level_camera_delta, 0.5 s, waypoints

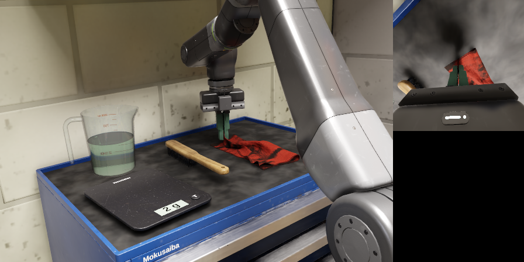R 55 314 1009, 0 100 0, 99 0 14, 2. Camera 343, -2 28 96, 100 6 0

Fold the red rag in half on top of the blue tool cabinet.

R503499506500500500534
